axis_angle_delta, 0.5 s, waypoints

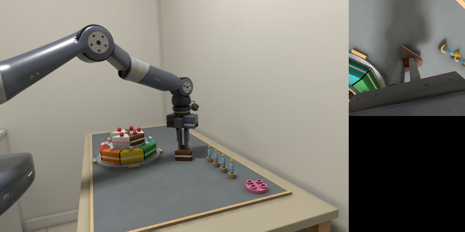R 637 298 63, 0 0 -100, 85 -52 0, 14. Base. Camera 484 -577 348, 14 97 -19, 99 -15 -5

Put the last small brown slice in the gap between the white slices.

position: -0.4 0.1 2.2; rotation: 0.79 -0.60 -0.12 0.2; gripper: 1.0
base: 0.0 0.0 0.0
